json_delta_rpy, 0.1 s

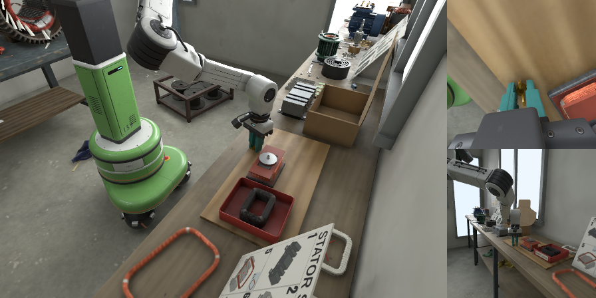R 741 -97 25, 0 0 -100, 93 -38 0, 17. Base. Camera 968 -796 636, -34 67 -65, 89 47 1

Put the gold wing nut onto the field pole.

{"arm": {"position": {"x": 0.2, "y": 0.0, "z": 10.5}, "grip": 0.00}}
